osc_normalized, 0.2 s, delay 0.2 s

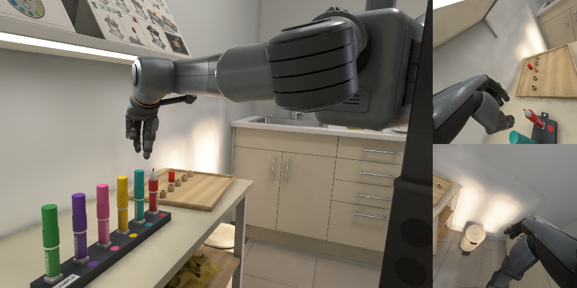R 379 -424 282, 0 -1 -100, 100 -1 0, 96, tips 17 -13 122, 29 106 123, 6 107 125, -18 107 121. L 421 407 197, 14 -4 -99, -94 32 -14, 30, tips 17 -24 123, 26 -71 125, 6 -70 124, -13 -40 66. Base. Camera -230 814 358, 69 -70 -18, -71 -71 4

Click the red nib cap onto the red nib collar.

[0.000, 0.000, 0.000, 0.000, 0.000, 0.000, -1.00, 0.000, 0.000, 0.000, 0.000, 0.000, 0.000, 0.000, 0.000, 0.000, 0.000, 0.000, 0.000, 0.173, -0.195, -0.094, -0.001, -0.024, 0.098, 0.36, 0.000, 0.000, 0.000, 0.000, 0.000, 0.000, 0.000, 0.000, 0.000, 0.000, 0.000, 0.000, 0.000, 0.000, 0.000]
